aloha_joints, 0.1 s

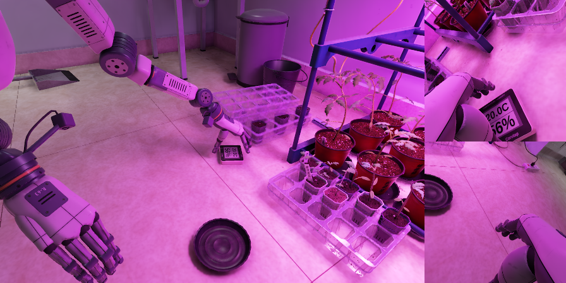R joints -10 15 -58 118 -32 -80 59, 262 -1 186, 0 0 -100, 100 0 0, 96, tips 15 -12 123, 21 106 124, 4 106 125, -13 107 122, -28 104 102. L joints -1 29 28 40 58 -24 -40, 304 528 37, 0 0 -100, -87 -50 0, 96, tips 15 12 123, 21 -106 124, 4 -106 125, -13 -107 122, -28 -104 102. Torso joints 18. Camera 544 -114 558, -36 73 -58, 89 45 1
[-0.015, 0.503, 0.487, 0.697, 1.014, -0.426, -0.705, 1.00, 0.015, 0.012, 0.123, 0.021, -0.106, 0.124, 0.004, -0.106, 0.125, -0.013, -0.107, 0.122, -0.028, -0.104, 0.102, -0.178, 0.261, -1.006, 2.059, -0.562, -1.400, 1.023, 1.00, 0.015, -0.012, 0.123, 0.021, 0.106, 0.124, 0.004, 0.106, 0.125, -0.013, 0.107, 0.122, -0.028, 0.104, 0.102, 0.018]

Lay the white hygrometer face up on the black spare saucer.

[0.087, 0.516, 0.497, 0.492, 1.208, -0.378, -0.990, 1.00, 0.015, 0.012, 0.123, 0.021, -0.106, 0.124, 0.004, -0.106, 0.125, -0.013, -0.107, 0.122, -0.028, -0.104, 0.102, -0.178, 0.261, -1.006, 2.059, -0.562, -1.400, 1.023, 1.00, 0.015, -0.012, 0.123, 0.021, 0.106, 0.124, 0.004, 0.106, 0.125, -0.013, 0.107, 0.122, -0.028, 0.104, 0.102, 0.018]
